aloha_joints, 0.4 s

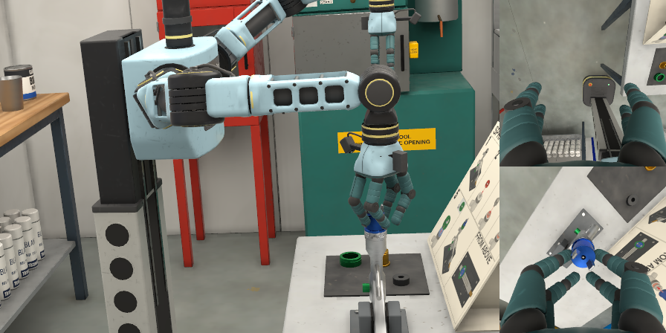R joints 116 65 -116 70 -78 91 136, 506 -485 212, -1 2 -100, 69 72 1, 27, tips 18 -21 131, 19 22 131, -19 12 128, -19 -12 128. L joints 132 41 -115 85 -60 97 -50, 496 223 344, 0 0 -100, 0 -100 0, 112, tips 19 66 131, 19 -66 131, -19 -66 131, -19 66 131. Torso joints 687. Base. Camera 552 -1808 693, -19 94 -28, 98 17 -7
[2.295, 0.713, -2.002, 1.490, -1.051, 1.691, -0.880, 1.00, 0.019, 0.066, 0.131, 0.019, -0.066, 0.131, -0.019, -0.066, 0.131, -0.019, 0.066, 0.131, 2.018, 1.138, -2.031, 1.222, -1.362, 1.590, 2.376, 0.24, 0.018, -0.021, 0.131, 0.019, 0.022, 0.131, -0.019, 0.012, 0.128, -0.019, -0.012, 0.128, 0.687, 0.000, 0.000, 0.000]

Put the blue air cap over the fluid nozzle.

[2.296, 0.713, -2.002, 1.490, -1.051, 1.691, -0.880, 1.00, 0.019, 0.066, 0.131, 0.019, -0.066, 0.131, -0.019, -0.066, 0.131, -0.019, 0.066, 0.131, 2.017, 1.139, -2.032, 1.225, -1.363, 1.588, 2.377, 0.38, 0.018, -0.029, 0.131, 0.019, 0.031, 0.131, -0.019, 0.026, 0.130, -0.019, -0.026, 0.130, 0.687, 0.000, 0.000, 0.000]
